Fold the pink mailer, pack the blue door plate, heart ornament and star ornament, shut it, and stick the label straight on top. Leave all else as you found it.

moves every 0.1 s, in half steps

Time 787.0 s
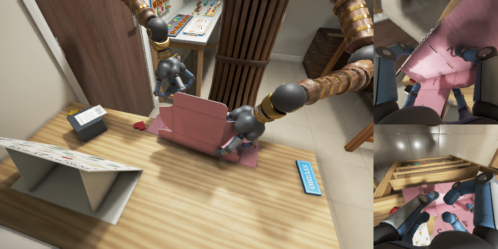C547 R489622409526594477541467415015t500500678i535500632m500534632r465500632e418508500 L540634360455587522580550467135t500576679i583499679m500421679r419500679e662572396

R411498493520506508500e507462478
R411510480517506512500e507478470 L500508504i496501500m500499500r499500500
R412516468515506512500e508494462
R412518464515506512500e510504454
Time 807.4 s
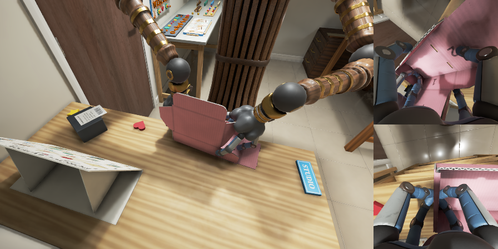C547 R494644381500600500537500407012t500483670i515503669m503514668r491493674e442512448 L540634360456587523580549467138t500578679i587501679m500420679r419500679e662570396

R505516502e510512488
R505514502i487497492m497489493r527507480
hold
hold
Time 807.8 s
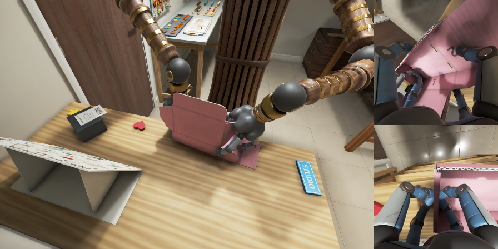C547 R494645381500600499537499407012t500482670i514503669m503514668r491493673e443512447 L540634361456587523580549467138t500578679i587501679m500420679r419500679e662571395

R506508508t500504497i490498494m498492495r521504486
R506502512502502499500t500501499i497499498m499497498r507502496
R507498514502504499500t500499500i500499500m500500499r500499500
R506494512t500499500i501500500m500501500r499500500
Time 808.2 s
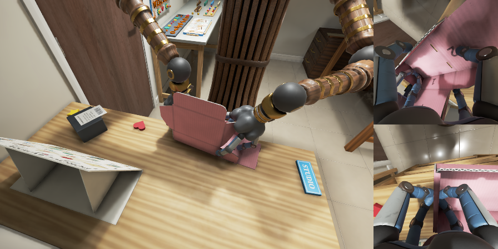C547 R494644382500600500535500406015t500481670i515503669m503516669r489493674e442511448 L540634360456587523580549467138t500578679i587501679m500420679r419500679e663571395

R505494511500502500500t500499500i502499500m500501500r499500499
R504494507500502500500t500498500i503499500m500501500r499500499
Rt500493502i509499502m500508502r493501500
Rt500482506i523498507m499522507r476504503
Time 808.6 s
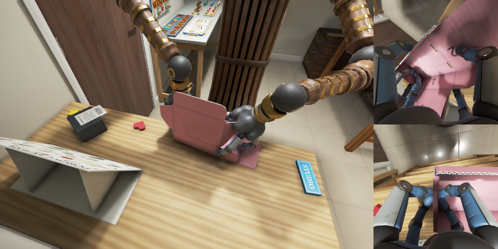C547 R495644383500600500534500406026t500475672i522503670m503521670r484494674e442511449 L540634360456587523580550467138t500578679i587501679m500420679r419500679e663571396

R501498502t500482506i522498508m498524508r470506504
R501496502t500487505m498517506r477505503
R501488502t500494502i507499503m498508503r489503502
R501476502t500497502i503499502m499503502
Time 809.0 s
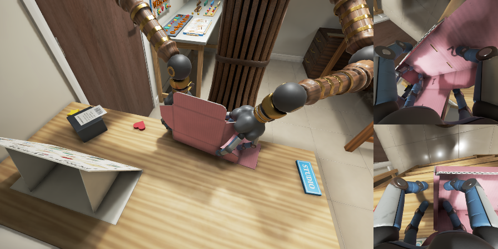C547 R495642383500600500534500406063t500459678i541501678m500541678r458499678e441510449 L540634360456587523580550467138t500578679i587501679m500420679r419500679e663571396

R501458502t500498501i502499501r499501501
R499444503499500498500m500501501e494464510
R497434513496500493500t500499500i501500500e478462531
R493438522495500487500e464472552
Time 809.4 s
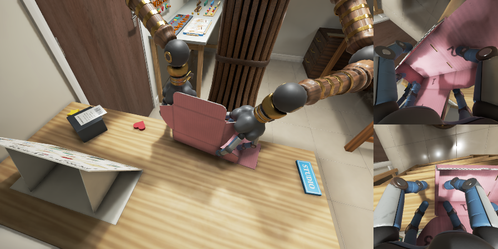C547 R494631384502600498534498406066t500457679i542500678m500543679r457500679e439502453 L540634360456587523580550467138t500578679i587501679m500420679r419500679e662571396

R481462528491500478500e450494575
R469490527488500472500
R475508517491500478500
R488520508494500488500
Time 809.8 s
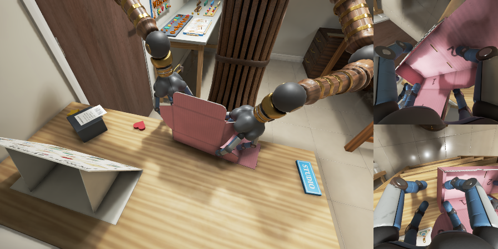C547 R490628389519598491533485407066t500457679i543500679m500543679r457500679e428504470 L540634361456587523580550467138t500578679i587501679m500420679r419500679e663571396

R501524502
R503522501
R502526504i500500501m500501501
R500530504
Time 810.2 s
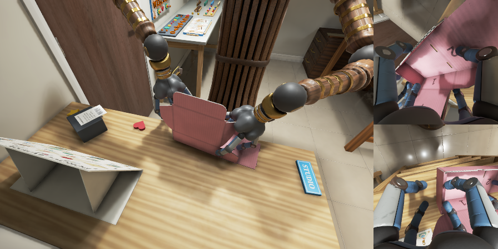C547 R490630389522597489532482407066t500457679i543500677m500543678r457500679e427508472 L540634361455587523580550467138t500578679i587500679m500420679r419500679e662571396

R499530503
R501532502
R502532504505502504500i500500503m499501502
R500530504i500501503
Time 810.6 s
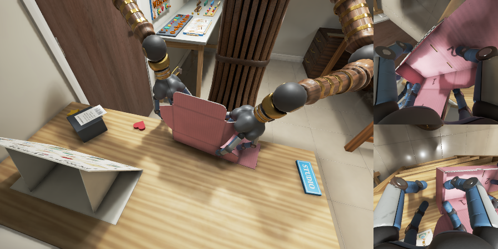C547 R490630389524596489531481407066t500457679i543499677m500542677r457500679e426509473 L540634361455587523580550467138t500578679i586500679m500420679r419500679e662571396

R500530504504500507500i501502504m499502503
Rm499502503
hold
Rm499503503 L497500504t500507500i498500500m500497500r498500500
L497494504t500511500i501500500m500493500r494500500
